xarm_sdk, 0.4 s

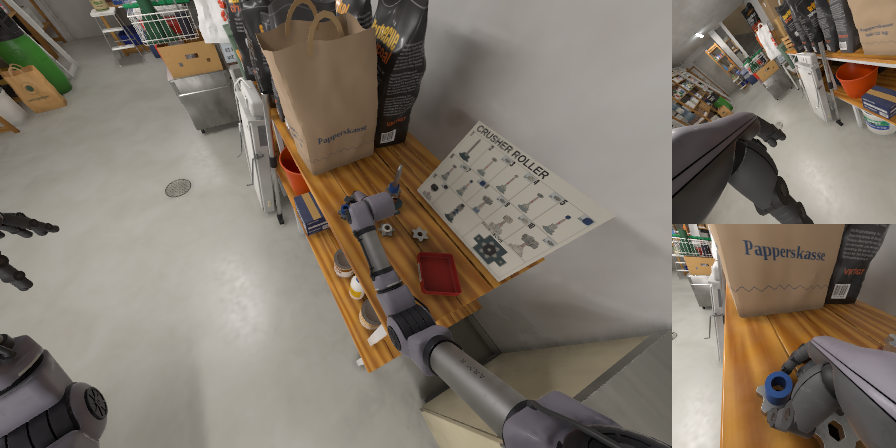R 679 -244 13, 20 42 -88, 82 -56 -8, 23, tips 14 20 124, 23 72 126, 5 45 63, -12 43 56, -28 40 51. L 592 425 310, 0 0 -100, -100 0 0, 96, tips 15 12 123, 26 -105 124, 5 -106 125, -16 -106 122, -40 -102 103. Base. Camera 226 -25 682, 52 -20 -83, -36 -93 0
right.set_servo_cartesian([679.1, -243.6, 13.4, -174.9, -27.6, 53.2])
right.set_gripper_position(205)
right.move_thumb(14.3, 20.3, 124.3)
right.move_index(22.7, 72.2, 125.8)
right.move_middle(5.0, 44.7, 63.1)
right.move_ring(-11.8, 43.0, 55.9)
right.move_little(-27.8, 40.5, 51.0)
left.set_servo_cartesian([592.4, 424.5, 310.5, -180.0, 0.0, -90.0])
left.set_gripper_position(850)
left.move_thumb(15.0, 12.0, 123.1)
left.move_index(25.9, -105.4, 124.4)
left.move_middle(5.0, -106.2, 125.3)
left.move_ring(-16.1, -106.3, 121.7)
left.move_little(-39.7, -102.0, 103.2)
base.move(0.0, 0.0, 0.0)

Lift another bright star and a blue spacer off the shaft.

right.set_servo_cartesian([678.4, -244.1, 11.9, -174.8, -27.5, 53.1])
right.set_gripper_position(253)
right.move_thumb(15.1, 16.6, 124.4)
right.move_index(23.8, 78.0, 125.6)
right.move_ring(-11.7, 43.1, 55.9)
right.move_little(-27.5, 40.1, 51.0)
left.set_servo_cartesian([592.3, 424.6, 310.2, -180.0, 0.0, -90.0])
base.move(0.1, 0.1, 0.0)
